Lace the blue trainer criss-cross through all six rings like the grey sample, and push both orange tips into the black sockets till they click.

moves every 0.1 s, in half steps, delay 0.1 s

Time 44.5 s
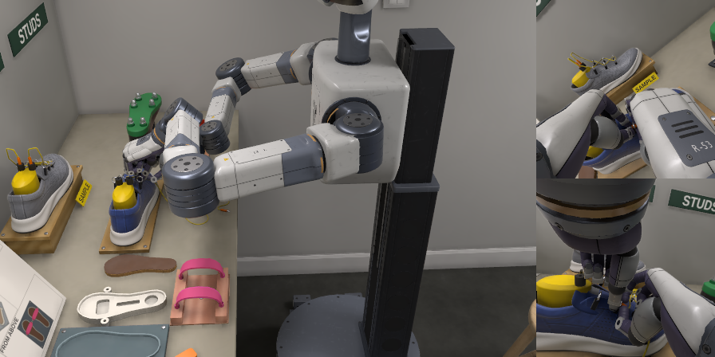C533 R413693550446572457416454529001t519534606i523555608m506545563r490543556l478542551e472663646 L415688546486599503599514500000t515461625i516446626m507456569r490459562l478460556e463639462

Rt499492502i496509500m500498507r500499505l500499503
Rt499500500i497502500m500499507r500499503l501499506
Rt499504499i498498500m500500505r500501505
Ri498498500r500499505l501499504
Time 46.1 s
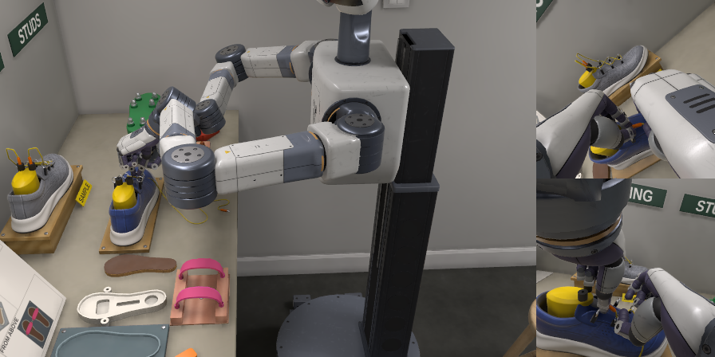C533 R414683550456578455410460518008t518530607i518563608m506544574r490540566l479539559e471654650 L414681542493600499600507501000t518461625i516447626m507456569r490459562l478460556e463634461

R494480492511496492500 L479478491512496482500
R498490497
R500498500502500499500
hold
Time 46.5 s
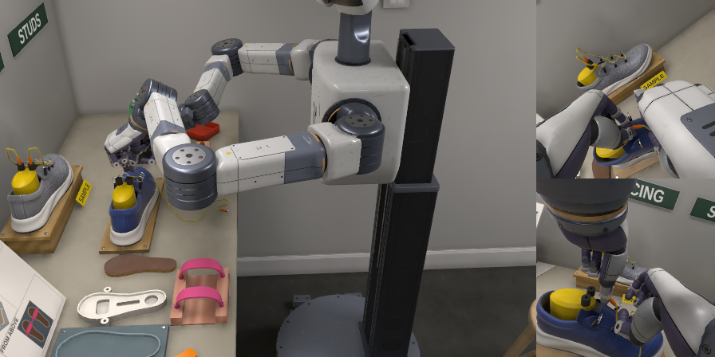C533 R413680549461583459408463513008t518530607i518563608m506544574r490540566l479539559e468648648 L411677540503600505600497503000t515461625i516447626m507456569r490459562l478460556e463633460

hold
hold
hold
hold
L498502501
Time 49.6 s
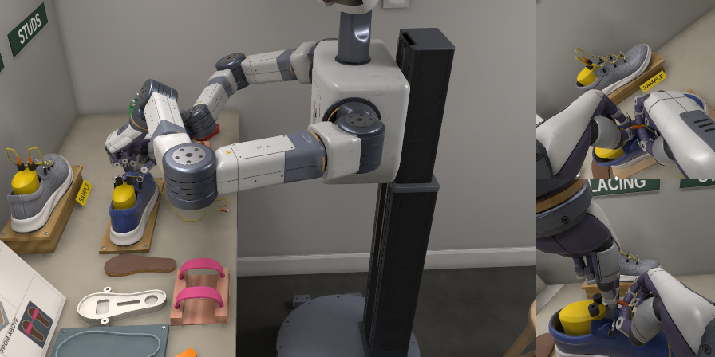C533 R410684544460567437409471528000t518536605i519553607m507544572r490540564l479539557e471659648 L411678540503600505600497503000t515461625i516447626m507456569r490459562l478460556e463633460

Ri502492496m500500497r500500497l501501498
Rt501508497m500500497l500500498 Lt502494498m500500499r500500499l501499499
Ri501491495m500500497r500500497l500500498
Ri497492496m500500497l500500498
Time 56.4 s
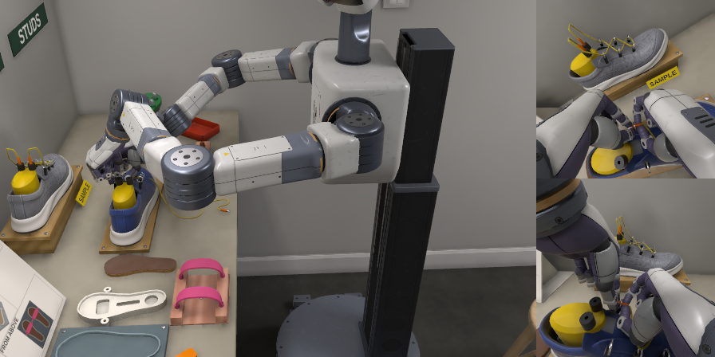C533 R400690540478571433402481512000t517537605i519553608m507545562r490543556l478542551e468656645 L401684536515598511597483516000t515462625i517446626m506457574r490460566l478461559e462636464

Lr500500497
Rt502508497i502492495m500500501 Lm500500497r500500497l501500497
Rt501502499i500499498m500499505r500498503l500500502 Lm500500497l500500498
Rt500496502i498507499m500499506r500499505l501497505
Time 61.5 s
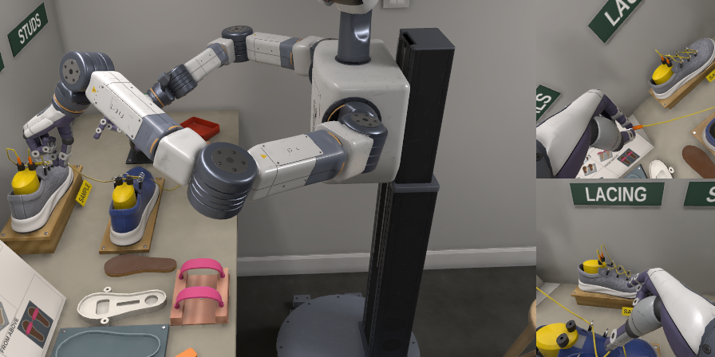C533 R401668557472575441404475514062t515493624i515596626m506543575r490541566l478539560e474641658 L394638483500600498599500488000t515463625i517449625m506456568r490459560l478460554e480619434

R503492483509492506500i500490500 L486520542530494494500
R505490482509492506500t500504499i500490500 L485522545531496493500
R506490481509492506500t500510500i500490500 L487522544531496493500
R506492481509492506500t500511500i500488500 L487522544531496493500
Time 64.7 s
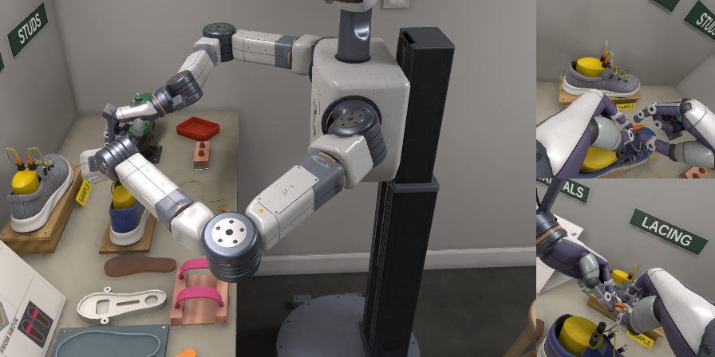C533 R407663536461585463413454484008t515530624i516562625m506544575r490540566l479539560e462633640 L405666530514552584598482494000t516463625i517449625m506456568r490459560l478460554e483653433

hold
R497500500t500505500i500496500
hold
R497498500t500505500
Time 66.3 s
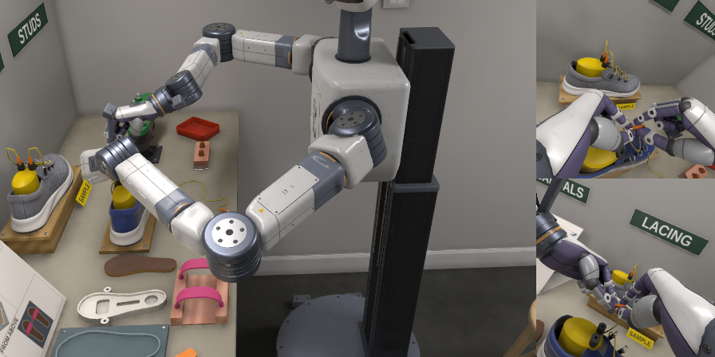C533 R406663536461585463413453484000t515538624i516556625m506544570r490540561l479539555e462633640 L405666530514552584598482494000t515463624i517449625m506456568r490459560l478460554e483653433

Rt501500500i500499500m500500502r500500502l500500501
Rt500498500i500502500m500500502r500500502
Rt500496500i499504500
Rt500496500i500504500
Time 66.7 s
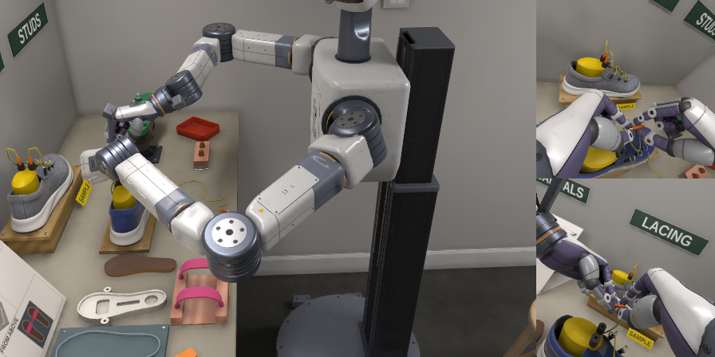C533 R406663536461585463413454484000t515537625i516556626m506544570r491540562l479539556e462633640 L405666530514552584598482494000t515463624i517449625m506456568r490459560l478460554e483653433

hold
Ri500502500m500500501r500500501l501500501 Lt501494498
Rm500500502r500500502l500500502
hold
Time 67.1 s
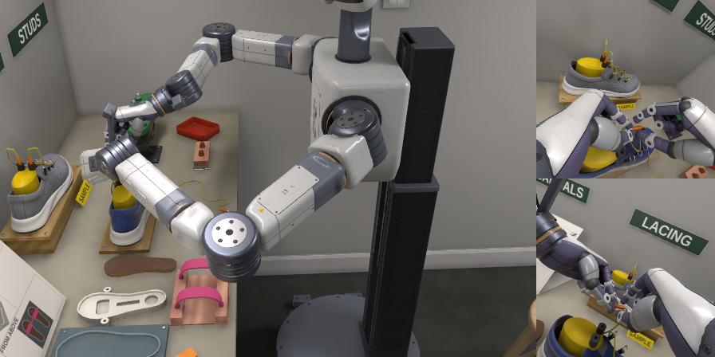C533 R406663536461585463413453484004t515533625i516560625m506544571r491540563l479539556e462633640 L405666530514552584598482494000t514463624i517449625m506456568r490459560l478460554e483653433

Rm500500502r500500502l500500502
hold
Rm500500502r500501502l500500502
hold
Rt500506500i500496500
R500500497
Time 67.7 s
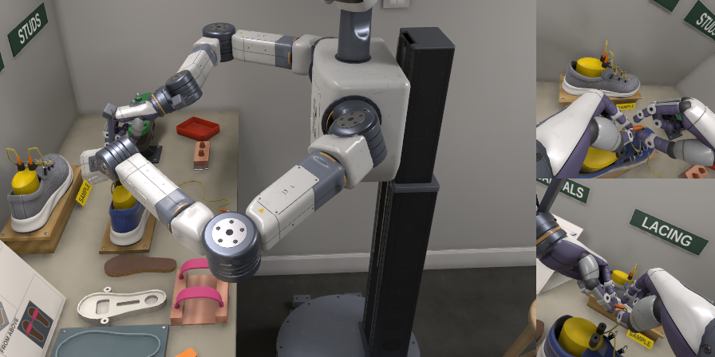C533 R406663536461585463413453484004t515533625i516561625m507544574r491540566l478539560e462633640 L405666530514552584598482494000t514463624i517449625m506456568r490459560l478460554e483653433

R502500496i500495500
R502500496t500506500i501495500
Rt500501500i501495500
Rt501504498i501496498m500500499r499500499l501500499
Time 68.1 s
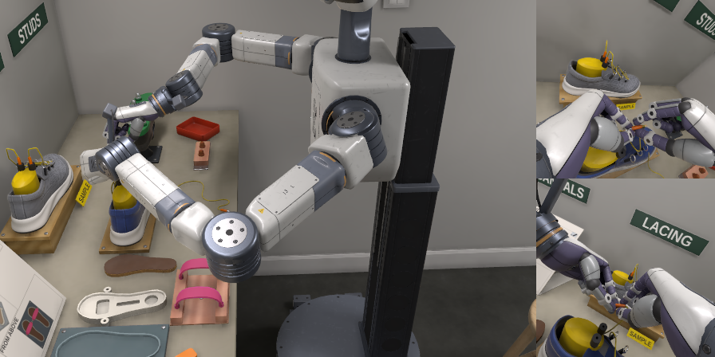C533 R406663535461585463413453484000t515538625i516557626m507544574r491541566l478539560e462633640 L405666530514552584598482494000t515463624i517449625m506456568r490459560l478460554e483653433

Rt501505498m500500497r499500497l501500497
Rt501509498i501494498 Lt502494498
Rm500500497r500500497
Rm500500497r500500497l500501498
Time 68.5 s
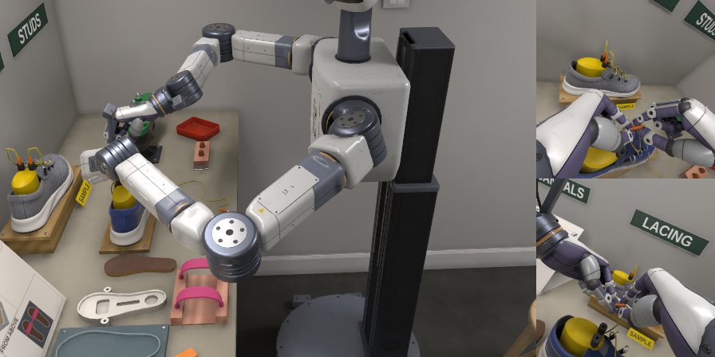C533 R406663535461585463413453484000t515539625i516556626m507544572r490540564l479539557e462633639 L405666530514552584598482494000t515463624i517449625m506456568r490459560l478460554e483653433

Ri501492498m500500497
Rr500501498l500501498
Rm500500498
Rr500501499
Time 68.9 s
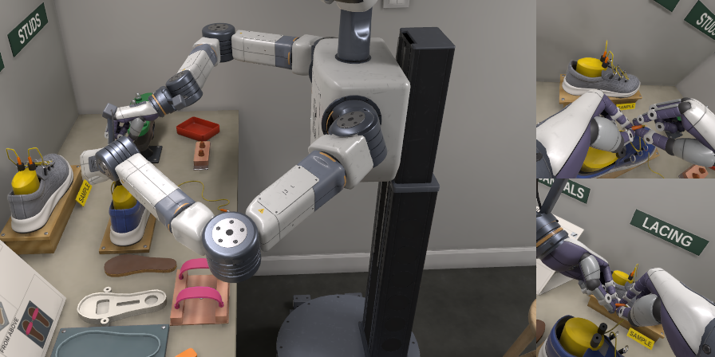C533 R406663535461585463413453484000t515540625i516556626m507544568r490541561l478541555e462633639 L405666530514552584598482494000t515463624i517449625m506456568r490459560l478460554e483653433

Rr500501499 Lt501497500
Lt500499500i500499500
Ri501492497m500500499r500500499l500500499 Lt500502500i500498501
Rt502508497 Lt500504499i499495501
Rr500500499 Lt500508500i498486501m500500502r500500501l500500501
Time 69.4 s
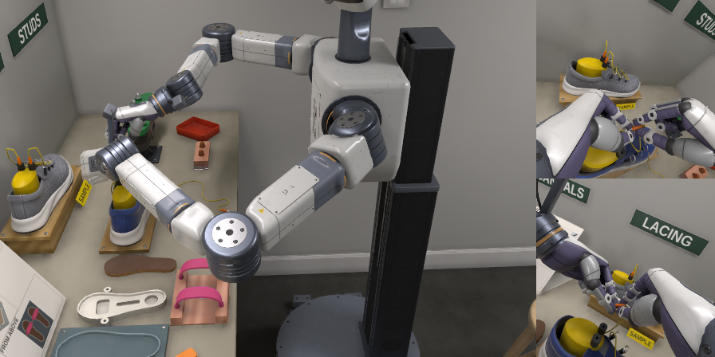C533 R407663535461585463413453484000t515539625i516556626m507544567r490542560l478541554e462633639 L405666530514552584598482494000t514465625i517449625m506456568r490459560l478460554e483653433

Lt500508500i498485499m500501504r500501503l500501502
Ri501492498 Lt500502500i499491499m500501505r500501504l501502503
Rm500500499 Lt501497500i500498499m500500502r500501504l501501503
Li500502500m500500502
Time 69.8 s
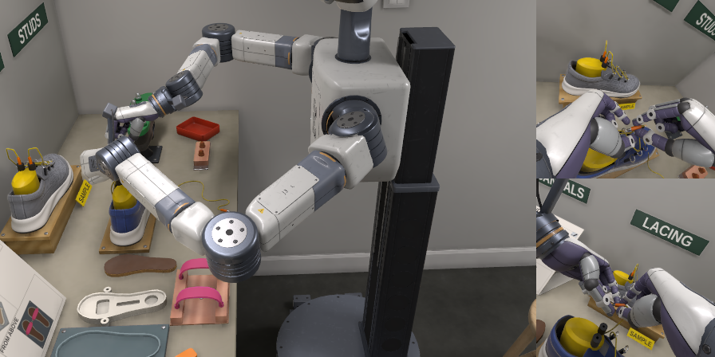C533 R406663535462585463413454484000t515540625i516556626m507544567r490542559l478541554e462633639 L405666530515552584598482494011t514472624i515437625m506457572r490460563l478461556e483653433

Lm500500502
Lr500500501l500500501
Ll500500501
R500500500505496504500 L499500491
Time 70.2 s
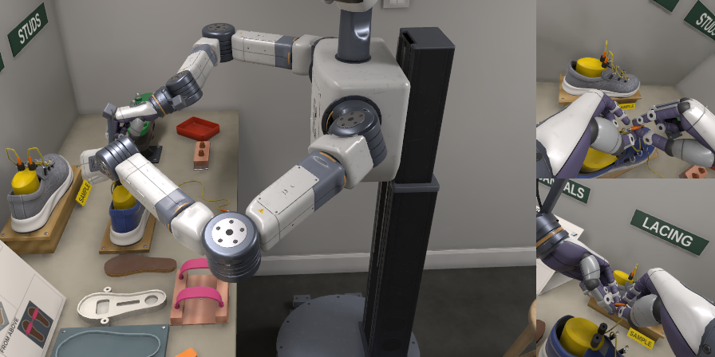C533 R406663535462585463413454484000t516540625i516556626m507544566r490542559l478541554e462633639 L405666530514552584598482494006t515468624i515438625m506457574r490460565l479461558e483653433

R500502497512488506500 L498498477500498500500
R502502496519482509500 L497500461501496504500
R501504494525476512500 L498506452502490510500
R501504494526474513500e502468503 L498512448504486517500
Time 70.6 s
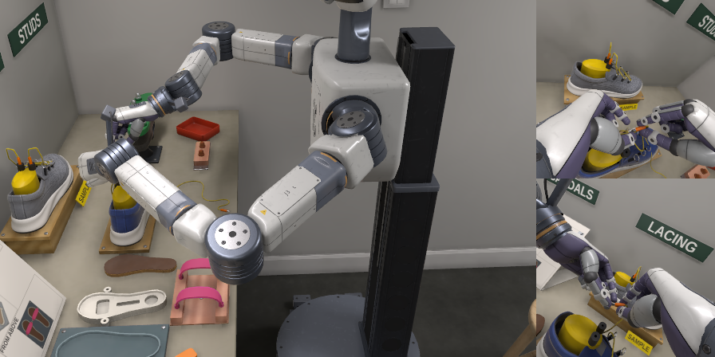C533 R407663535461586467416452475000t516540625i516556626m507544566r490542559l478541554e462632640 L404665526513552584598483496006t515468624i515438625m506457574r490460566l479461559e485653431

R501504494526474513500 L499516447505484518500
R502504496526474513500 L498518448505482521500
R501506494526472513500t500507498i502491497 L499520450505480521500
R501506494526472513500 L499522450505482521500
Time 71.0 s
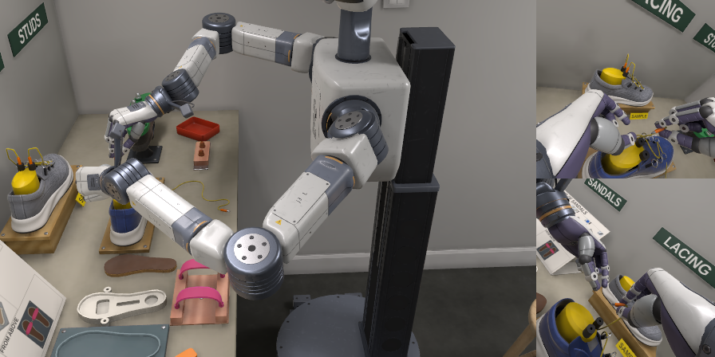C533 R407664534458587476428451451000t516540625i516556626m507544566r490542559l478541554e462626640 L403668515497550587600495506006t515468624i515438625m506457574r490460566l479461559e494655424

R501504494525472514500 L498524452505482521500
R502504496526474513500t500506499i501494498m500500501 L498528455504482519500
R502504496526474513500i500494498e503458490 L498534460504484517500
R501504494526472513500t500507498m500500502r500500501l501500501 L500540466503488515500
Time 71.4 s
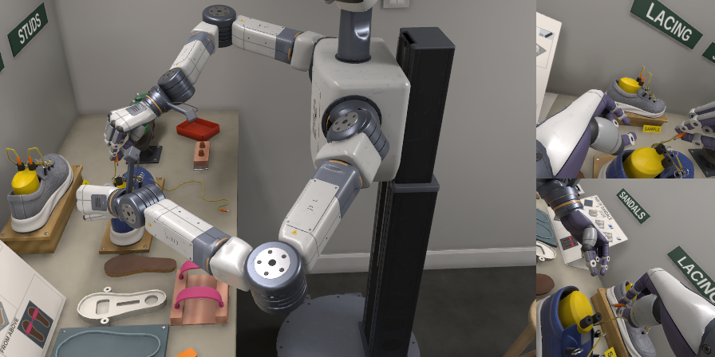C533 R407665534453587483444456430000t515539625i517555626m507544566r490542559l478541554e463620639 L402673506479546586598509519006t515468624i515438625m506457574r490460566l479461559e503659420

R501506494525472512500t501507498 L502548474502490510500
R501506494525474512500 L500552486502494506500
R502506496526474513500 L498554494
R502506496526472513500 L499550498
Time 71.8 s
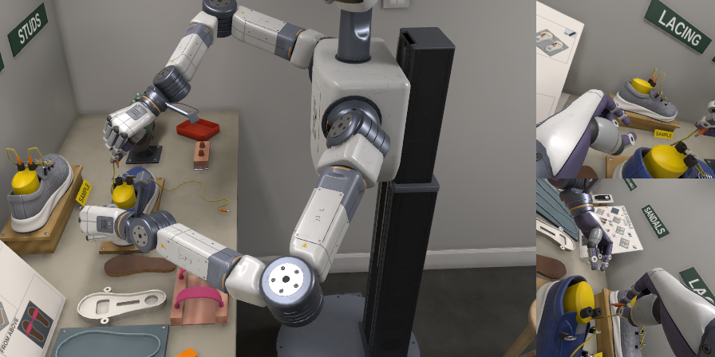C533 R407667532447584490465468412000t515540625i516555626m507544568r490542560l479541555e463609635 L402683500469542585595517526006t515468624i515438625m506457574r490460566l479461559e509668420

R502506496526472513500e508444470 L500546500
R502506496526474513500 L500534500
R502508496526474513500 L500518500
R502510496526474513500
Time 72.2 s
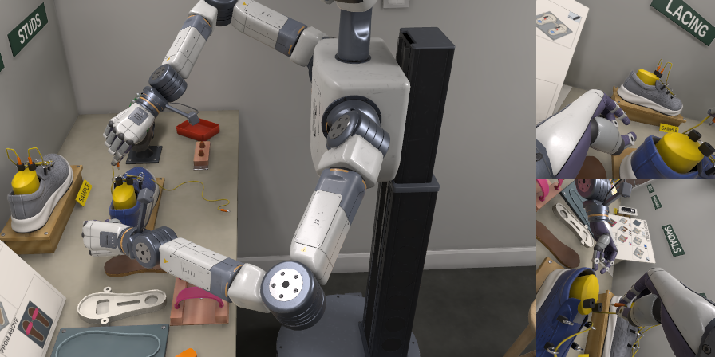C533 R407668532441581495483481403000t515540625i516555626m507544568r490542560l479541555e465601630 L402691500469542585595517526006t515468624i515438625m506457574r490460566l479461559e509670421

R502510496526472513500
R502514496521478509500
R500518497513486505500
R502520499507494503500
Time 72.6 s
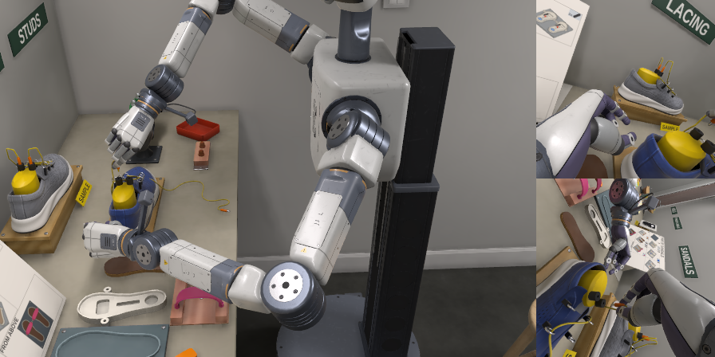C533 R407669531435576497502498400000t515540625i516555626m507544568r490542560l479541555e467591621 L402692500469542585595517526006t515468624i515438625m506457574r490460566l479461559e509671422

hold
hold
hold
hold
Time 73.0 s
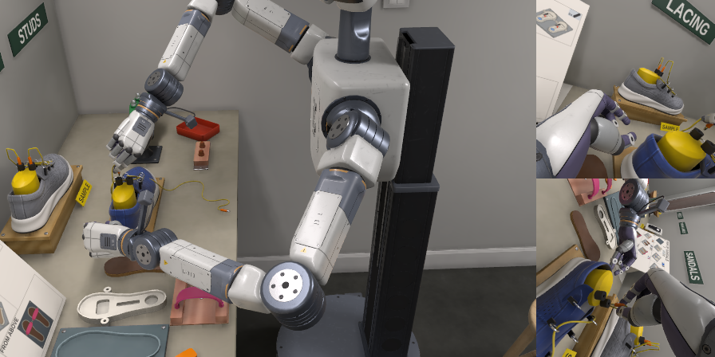C533 R407672531434575498504501400000t515540625i516555626m507544568r490542560l479541555e466591620 L401692500469542585595517526006t515468624i515438625m506457574r490460566l479461559e509671422

hold
R496504501489500498500
R492506503480500497500
R492508506483500497500
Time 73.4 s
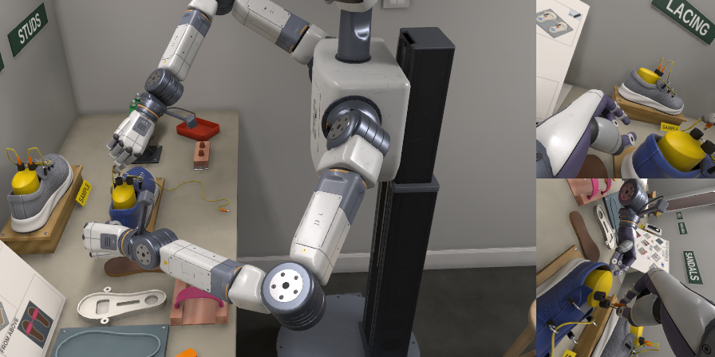C533 R407672531435575496505498400000t515540625i516555626m507544568r490542560l479541555e466593621 L402692500469542585595517526006t515468624i515438625m506457574r490460566l479461559e509671422

R495506503
R500504497 L500500497501500502500
R502506496 L500500497
R500508500
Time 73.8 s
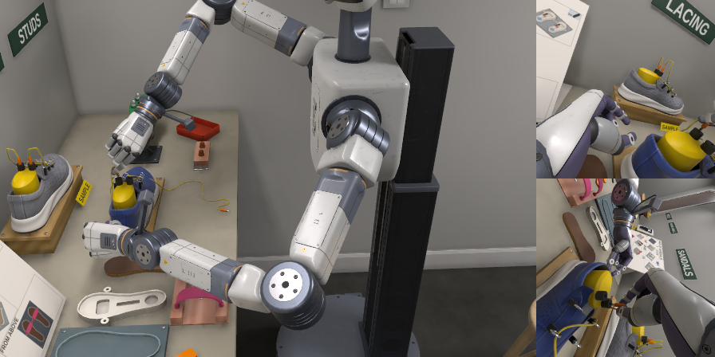C533 R406673531436576490504491401000t515540625i516555626m507544568r490542560l479541555e464600627 L401692500469542585595517526006t515468624i515438625m506457574r490460566l479461559e509671422

R498510501
hold
hold
hold
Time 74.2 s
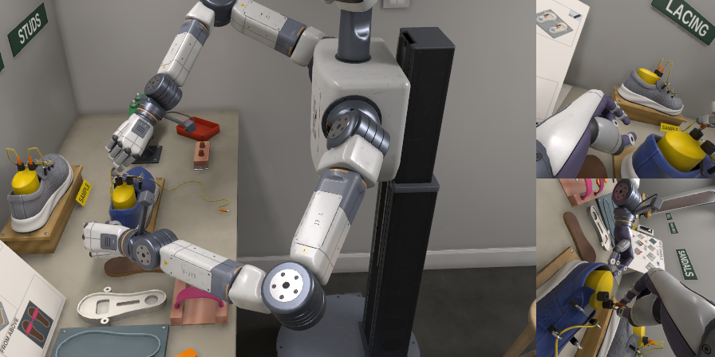C533 R406674531435576490505491401000t515540625i516555626m507544568r490542560l479541555e463601627 L401692500469541585595517526006t515468624i515438625m506457574r490460566l479461559e509671422

hold
R501496502t501507498
R501490502i501493498
R500490500t501508497m500500499r500500499l500500499
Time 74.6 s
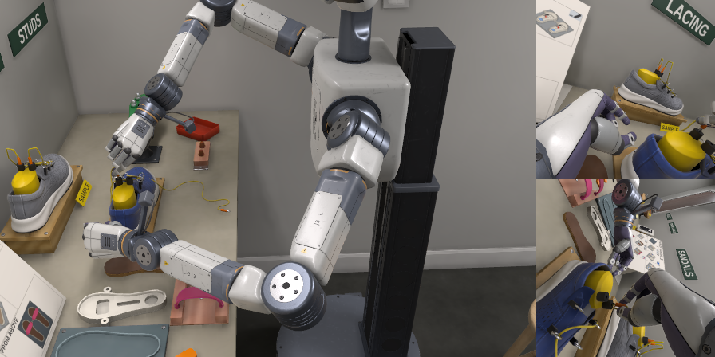C533 R406674531435576490504491401000t515540625i516555626m507544568r490542560l479541555e463601627 L401692500469541586595517526006t515468624i515438625m506457574r490460566l479461559e509671422

Rt501506498i501494498
hold
Rm500500501r500500501l500500501
hold
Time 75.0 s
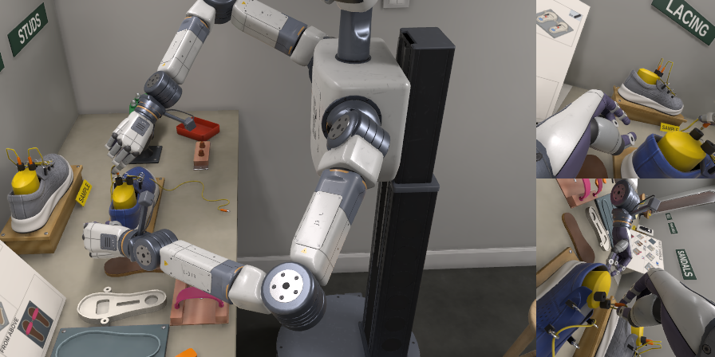C533 R406673531435576490504491400000t515540625i516555626m507544567r490541559l479541554e464599627 L401692500469541586595517526006t515468624i515438625m506457574r490460566l479461559e509671422

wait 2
R501502502
hold
R500504500
R500506500
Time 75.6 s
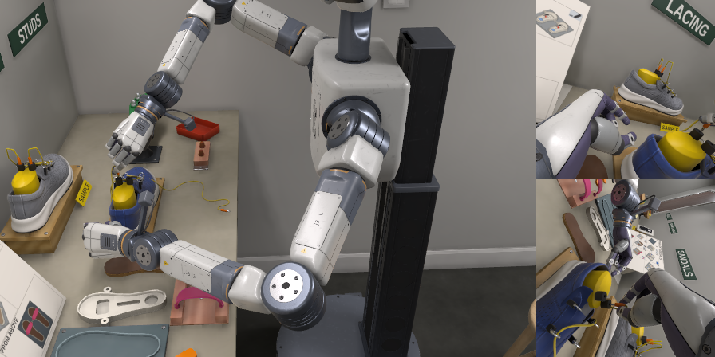C533 R406673532435576490504491401000t515540625i516555626m507544568r490541561l478541555e464600627 L401692500469541586595517526006t515468624i515438625m506457574r490460566l479461559e509671422

R500508500
R500510500
R500508500
hold
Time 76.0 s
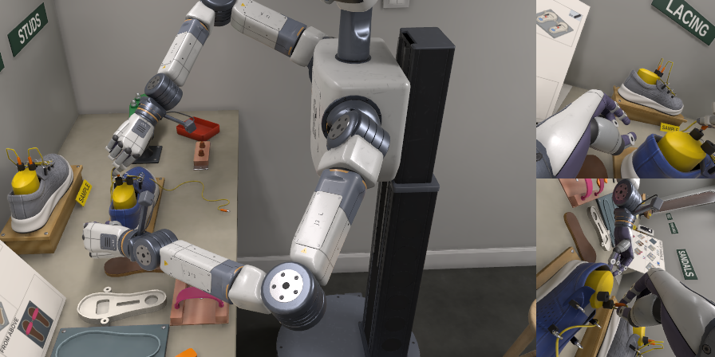C533 R406674531435576490505491401000t515540625i516555626m507544568r490541561l478541555e463601627 L401692500469541586595517526006t515468624i515438625m506457574r490460566l479461559e509671422

hold
R498508501t501507498i501492498
R498512501t502509497i502491497m500500498r500500498l501500499
R500514503t503510497i502489496m500500497l500500498
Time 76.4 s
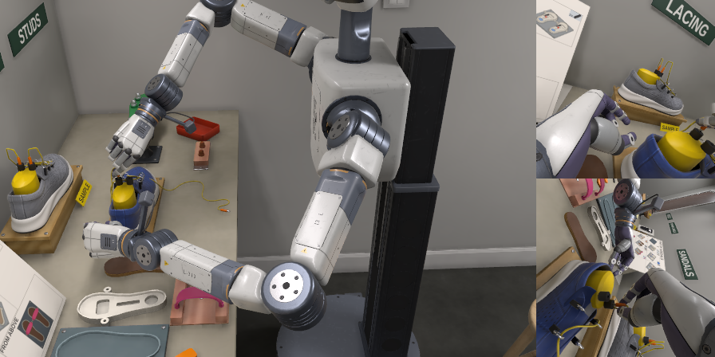C533 R406675532435576490505491401000t514540625i516555626m507544568r490541560l478541555e463602628 L402692500469541586595517526006t515468624i515438625m506457574r490460566l479461559e509671422

R500512503t503510497r500501497l500501498
R500508503m500500497l500501498
R500502500m500501498r499501498l500501498
Rt501510497m500501498
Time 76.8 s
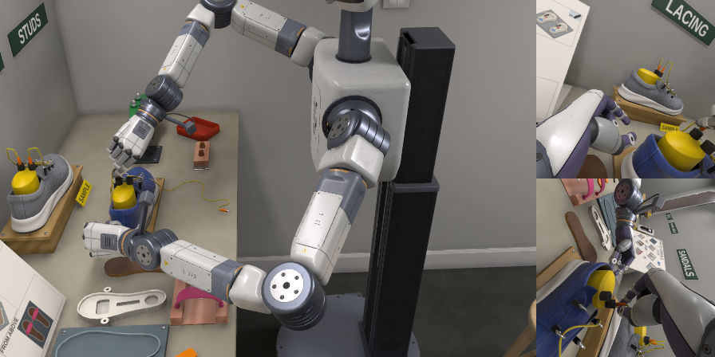C533 R406675532435575490505491401000t515542624i516554626m507544564r490542558l478541552e463603628 L402692500469541586595517526006t515468624i515438625m506457574r490460566l479461559e509671422

hold
hold
Rr500501499
Rt501505498i501494498m500500502r500500501l501499501
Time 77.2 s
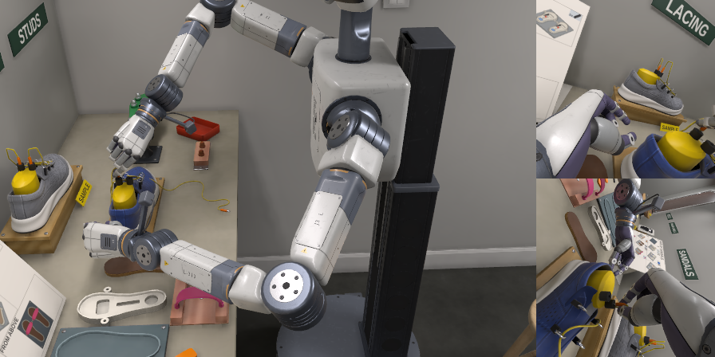C533 R406675532435576490504491401000t514542624i516554626m507545563r489543557l478542551e463602628 L402692500469541586595517526006t515468624i515438625m506457574r490460566l479461559e509671422

Rt501496499i500502499m500499504r500500504l500499503
Rt500490500i499507500m500499506r500499506l501497506
Rt500490500i499508500m499499508r500499504l501498507
Ri499507500r500499503
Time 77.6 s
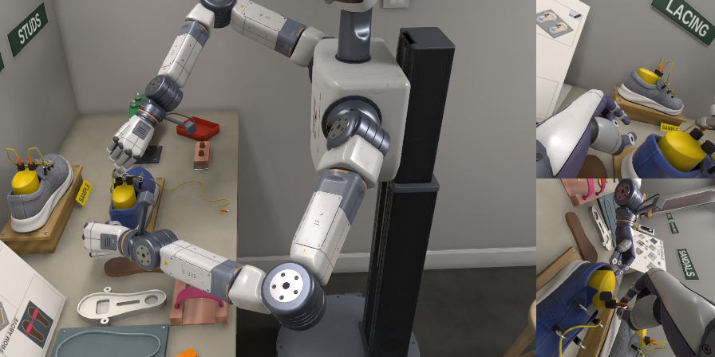C533 R406676532436576490504491400000t515536624i516558625m507544568r490542561l478539556e463603628 L401692500469541586595517526006t515468624i515438625m506457574r490460566l479461559e509671422

Ri500503500m500499504r500500502l500500502
R500498500i500501500m500500502r500500502l500500501
Rt501500500r500500502
hold
Rr500499501
Rr500499501
